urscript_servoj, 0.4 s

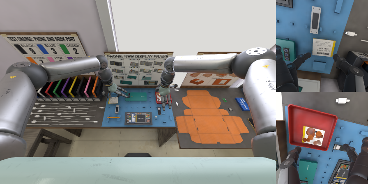R joints 89 27 -117 85 -62 1 -48, 558 -169 57, 1 0 -100, -96 -29 -1, 118, tips 0 -69 146, 23 103 129, 0 67 147, -23 103 129. L joints 80 29 -102 78 -71 -5 54, 574 191 50, 0 0 -100, -10 100 0, 61, tips 0 40 145, 23 -103 129, 0 -38 147, -23 -103 129. Torso joints 805. Base. Head 0 54. Camera 130 0 720, 59 0 -81, 0 -100 0
servoj([1.5554, 0.4642, -2.0432, 1.4872, -1.0825, 0.0189, -0.8342]) # right
rq_move(16) # right
set_thumb([0.000, -0.069, 0.146]) # right
set_index([0.023, 0.103, 0.129]) # right
set_middle([0.000, 0.067, 0.147]) # right
set_ring([-0.023, 0.103, 0.129]) # right
servoj([1.3942, 0.5115, -1.7845, 1.3571, -1.2437, -0.0884, 0.9444]) # left
rq_move(132) # left
set_thumb([0.000, 0.040, 0.145]) # left
set_index([0.023, -0.103, 0.129]) # left
set_middle([0.000, -0.038, 0.147]) # left
set_ring([-0.023, -0.103, 0.129]) # left
set_torso([0.805])
set_base([0.000, 0.000, 0.0000])
set_head([-0.0005, 0.9410])

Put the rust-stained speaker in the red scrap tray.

servoj([1.5776, 0.4688, -2.0559, 1.5896, -1.0801, -0.0064, -0.9262]) # right
rq_move(73) # right
set_thumb([0.000, -0.056, 0.145]) # right
set_index([0.023, 0.103, 0.128]) # right
set_middle([0.000, 0.049, 0.146]) # right
set_ring([-0.023, 0.102, 0.129]) # right
set_index([0.023, -0.103, 0.128]) # left
set_middle([0.000, -0.039, 0.146]) # left
set_ring([-0.023, -0.102, 0.129]) # left
set_head([0.0023, 0.9405])
